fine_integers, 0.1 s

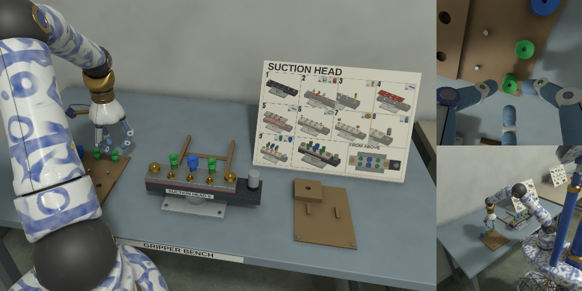R 540 91 913, -1 0 -100, 94 -34 -1, 34, tips 0 -25 146, 22 13 146, -21 12 146. Base. Camera -243 -196 1494, 81 -1 -59, 0 -100 1
53995,9070,91313,-25743,-17969,160,3394,0,-2487,14621,2190,1284,14618,-2129,1246,14636,0,0,0

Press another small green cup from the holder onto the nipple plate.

53966,9057,91352,-25742,-17971,123,3407,0,-2495,14620,2148,1255,14611,-2060,1194,14628,1,-3,0
